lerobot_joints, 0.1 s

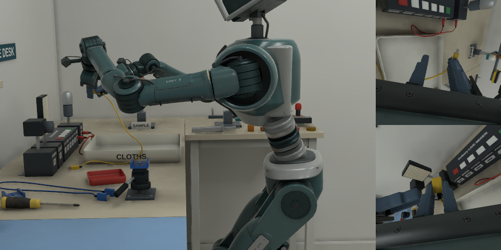R joints 58 43 -47 110 -133 56 72, 595 -129 238, 78 44 -45, 7 -77 -64, 16. L joints 80 9 -55 69 -103 75 -125, 596 -69 250, 26 -62 -74, -5 -78 63, 36. Torso joints 348. Base. Camera -89 1674 466, 19 -96 -18, -98 -19 -2
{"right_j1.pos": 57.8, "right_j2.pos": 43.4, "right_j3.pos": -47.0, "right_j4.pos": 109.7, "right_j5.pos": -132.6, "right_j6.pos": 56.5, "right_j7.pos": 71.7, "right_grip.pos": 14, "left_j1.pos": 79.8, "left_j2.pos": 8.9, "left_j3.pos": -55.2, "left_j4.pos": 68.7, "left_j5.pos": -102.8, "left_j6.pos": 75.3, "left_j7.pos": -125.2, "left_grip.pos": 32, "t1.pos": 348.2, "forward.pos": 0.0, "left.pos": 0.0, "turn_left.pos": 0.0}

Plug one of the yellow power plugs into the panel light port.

{"right_j1.pos": 65.0, "right_j2.pos": 39.2, "right_j3.pos": -50.5, "right_j4.pos": 101.6, "right_j5.pos": -130.8, "right_j6.pos": 62.3, "right_j7.pos": 64.3, "right_grip.pos": 0, "left_j1.pos": 80.9, "left_j2.pos": 10.2, "left_j3.pos": -60.6, "left_j4.pos": 66.8, "left_j5.pos": -106.4, "left_j6.pos": 81.0, "left_j7.pos": -117.6, "left_grip.pos": 32, "t1.pos": 348.1, "forward.pos": 0.0, "left.pos": 0.1, "turn_left.pos": 0.0}
